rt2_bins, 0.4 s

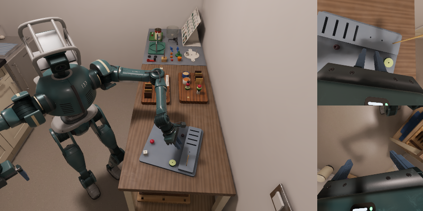R 333 -417 233, 0 0 -100, 0 100 0, 110. L 602 299 83, 43 26 -87, 50 -86 -1, 24. Base. Camera 976 -233 1011, -51 50 -70, 70 72 0

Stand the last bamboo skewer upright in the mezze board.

0 128 128 128 128 128 128 0 174 89 120 129 127 122 199 128 128 128
